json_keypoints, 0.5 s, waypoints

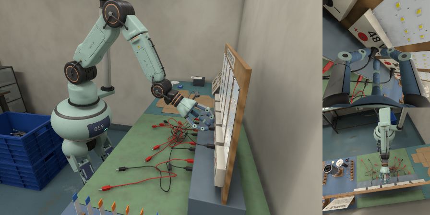R 638 125 182, 85 14 -51, 39 -82 42, 29, tips 0 -24 146, 17 10 145, -20 12 146. Base. Camera 860 -543 556, -52 75 -40, 82 57 -1
{"arm": {"points": [536.3, 107.6, 243.6, 628.2, 144.5, 171.5, 647.4, 104.6, 192.2], "thumb": [0.0, -24.1, 146.1], "index": [17.4, 9.8, 145.3], "middle": [-19.8, 12.1, 146.0]}, "base": [0.0, 0.0, 0.000]}

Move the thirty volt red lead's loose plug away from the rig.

{"arm": {"points": [493.3, 134.4, 265.1, 590.0, 129.7, 192.2, 593.1, 99.3, 206.1], "thumb": [0.0, -18.0, 145.0], "index": [13.9, 8.1, 144.3], "middle": [-14.6, 8.2, 144.3]}}
